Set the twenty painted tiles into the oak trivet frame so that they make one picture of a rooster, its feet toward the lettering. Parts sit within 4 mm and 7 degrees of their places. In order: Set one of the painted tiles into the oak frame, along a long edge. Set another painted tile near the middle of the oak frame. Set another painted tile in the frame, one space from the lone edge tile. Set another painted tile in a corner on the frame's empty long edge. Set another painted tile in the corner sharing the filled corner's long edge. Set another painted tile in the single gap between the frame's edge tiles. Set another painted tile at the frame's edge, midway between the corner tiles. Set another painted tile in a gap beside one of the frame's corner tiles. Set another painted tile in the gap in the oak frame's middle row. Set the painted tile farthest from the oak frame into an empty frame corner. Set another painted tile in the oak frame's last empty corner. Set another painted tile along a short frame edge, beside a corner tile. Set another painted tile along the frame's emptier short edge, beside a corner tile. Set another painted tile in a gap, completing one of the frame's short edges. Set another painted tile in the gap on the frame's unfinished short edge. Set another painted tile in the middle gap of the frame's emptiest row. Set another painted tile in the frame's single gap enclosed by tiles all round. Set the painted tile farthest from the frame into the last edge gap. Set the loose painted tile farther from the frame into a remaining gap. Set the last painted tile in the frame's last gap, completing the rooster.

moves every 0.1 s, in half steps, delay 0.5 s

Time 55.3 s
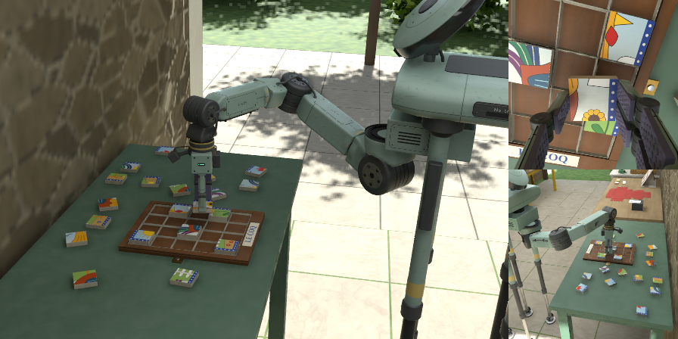C524 R466693633500600500508500600049e529640698

hold
hold
R499508498
R499518498
R499522498
R500520500
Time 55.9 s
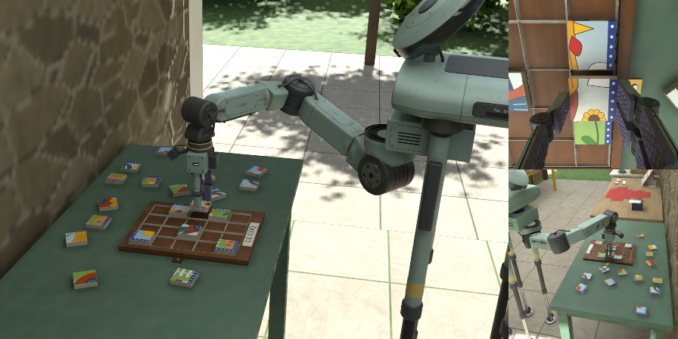C524 R465695637500600500519500598049e530641699

R500514500
R500508500500500500510
R500502500502500499508
hold
hold
hold
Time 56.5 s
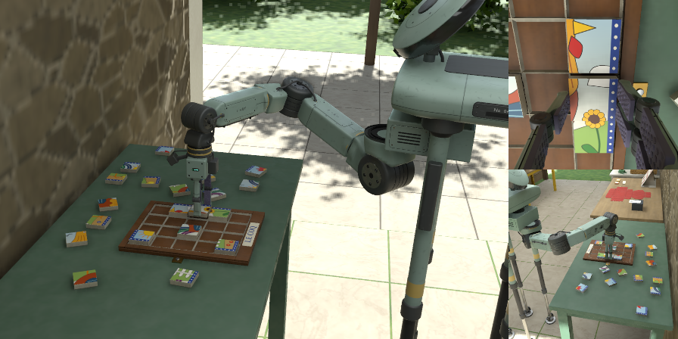C524 R465699637500600500519500598049e529643700

hold
R501490502
R502480504498502501506
R502474514498510501500
R507472530500520500500
R513476551500536500500
